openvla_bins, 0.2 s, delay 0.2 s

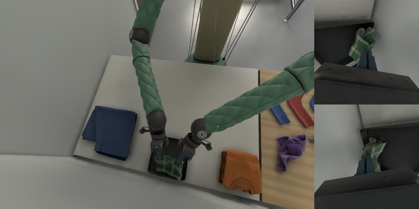R 14 258 736, 8 91 40, 24 -41 88, 3. L 104 266 716, -39 79 47, -24 40 -88, 3. Base. Camera 881, -13 -35 -93

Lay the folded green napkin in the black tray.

130 124 138 129 127 128 0 130 124 138 129 128 128 10 128 128 128
